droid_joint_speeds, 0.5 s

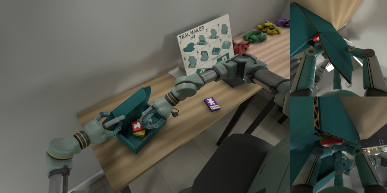R joints 70 42 -85 115 -125 45 126, 498 -12 63, 30 72 -63, -56 67 49, 2, tips 0 -7 145, 8 4 146, -9 5 147. L joints 57 38 -58 78 -66 69 -10, 566 69 122, 3 -97 -26, 100 1 9, 39, tips 0 26 146, 26 -9 147, -20 -20 146. Torso joints 362. Base. Camera 200 252 675, 49 -46 -74, -71 -70 -4

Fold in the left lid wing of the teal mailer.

[0.00, 0.00, 0.00, 0.01, -0.01, 0.00, 0.00, 0.90, 0.000, -0.006, 0.001, 0.001, 0.000, 0.002, 0.000, 0.000, 0.000, 0.01, 0.38, -0.13, 0.55, -0.29, -0.41, 0.66, 0.75, 0.000, 0.000, 0.000, -0.006, -0.005, 0.000, -0.020, 0.008, 0.006, 0.000, 0.000, 0.000, 0.000]
